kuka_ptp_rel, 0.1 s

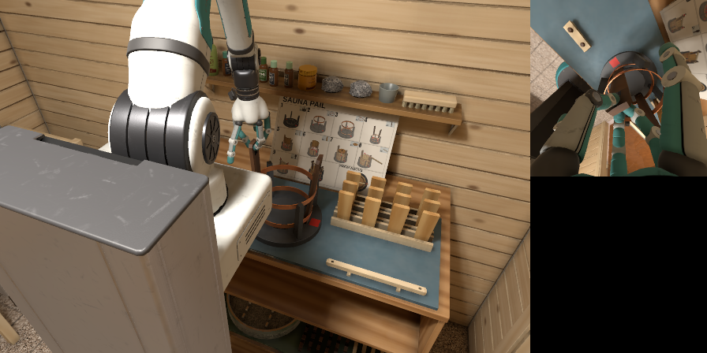R joints -13 34 115 -7 31 109, 527 94 273, 2 -6 -100, 0 -100 6, 8, tips 0 -11 146, 89 -29 145, 7 10 145, -7 10 145, -89 -29 145. Torso joints 875. Base. Camera -260 -273 819, 73 31 -61, 38 -92 -1

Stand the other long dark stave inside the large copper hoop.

PTP_REL {A1 -0.17, A2 0.24, A3 -0.08, A4 -0.45, A5 -0.12, A6 0.55}
GRIP(12.6)
